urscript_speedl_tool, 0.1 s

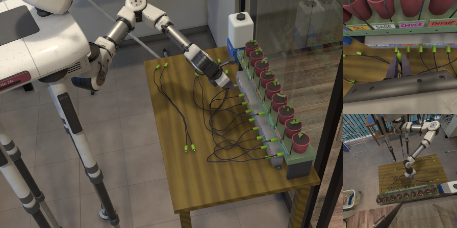R 139 1204 1304, 53 82 22, 38 0 -92, 12. Base. Camera 1335, -7 72 69, 100 10 0

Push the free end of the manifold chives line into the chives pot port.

speedl(in_tool([0.060, 0.053, 0.077, -0.37, 0.01, 0.50]), a=5)
rq_move(255)
set_base([0.000, 0.000, 0.00])
